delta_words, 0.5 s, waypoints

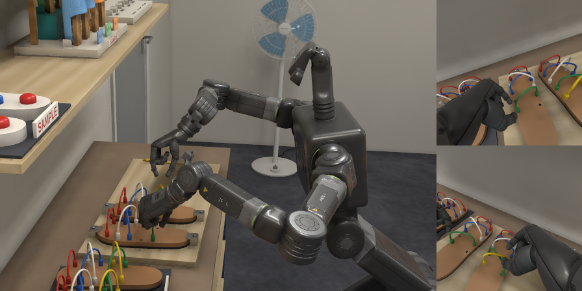R -143 759 1689, -6 92 -39, -100 -7 -2, 9, tips 15 30 124, 15 64 126, 6 43 74, -10 40 66, -21 39 60. L -145 813 1476, -1 94 35, 100 0 3, 10, tips 15 -29 124, 16 -64 125, 6 -44 74, -10 -40 66, -21 -39 59. Base. Camera 911, 1 37 93, 100 -3 0

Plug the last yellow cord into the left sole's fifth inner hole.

R left 24 away 119 tipaway 18 ccw 25 tipleft 14 close 1t500500500i500500500m500500500r500500500l500500500 L right 84 up 52 near 80 tipaway 7 cw 8 open 1t500500500i500499500m500500500r500500500l500500500 B500500500
